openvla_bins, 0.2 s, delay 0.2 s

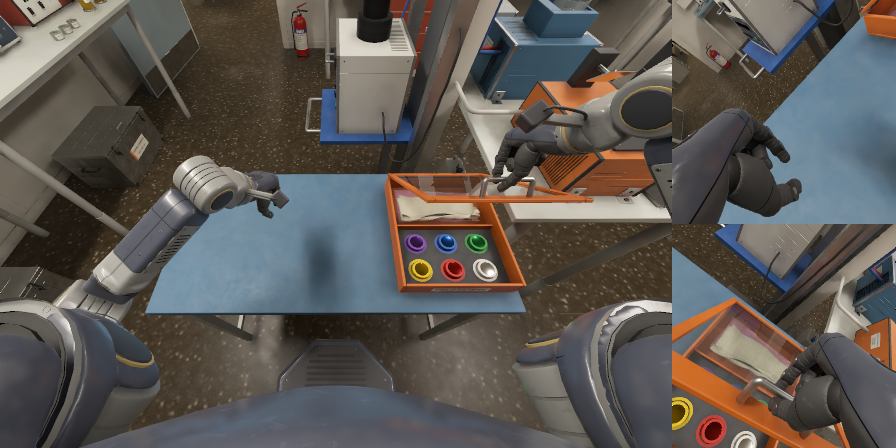R 314 -82 467, 0 64 77, 0 -77 64, 0, tips 15 35 125, 16 58 126, 6 43 75, -10 40 66, -21 39 59. L -157 -40 608, 0 53 85, -24 82 -51, 11, tips 15 -29 124, 15 -65 125, 6 -43 74, -10 -40 66, -22 -39 60. Base. Head 0 58. Camera 665, 0 -53 -85

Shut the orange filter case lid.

128 158 139 120 128 128 0 128 128 128 128 128 128 128 128 128 128 128 128 128 128 128 128 128 128 128 128 128 30 128 128 128 128 128 128 128 128 128 128 128 128 128 128 128 128 128 128 128 128
